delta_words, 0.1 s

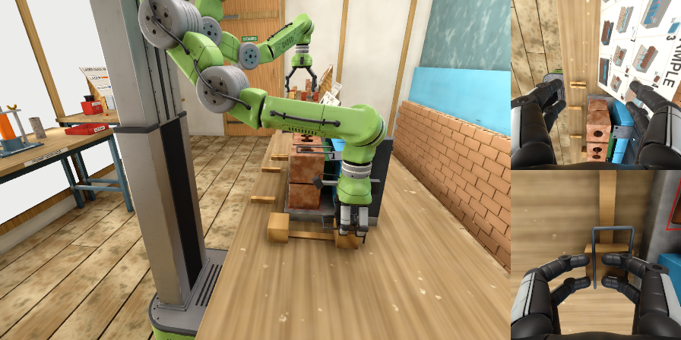R 212 379 493, 0 100 0, 16 0 99, 14, tips 18 -15 130, 18 15 131, -18 15 131, -18 -15 131. L 205 117 1197, 0 100 0, 99 0 -13, 98, tips 18 57 146, 18 -57 146, -18 -56 147, -18 57 146. Base. Camera 1167, -1 40 92, 100 3 0

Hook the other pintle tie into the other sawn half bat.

R down 5 tipaway 0t500500500i500500500m500500500r500500500 L right 0 close 1t500500500i500500500m500500500r500500500 B500500500
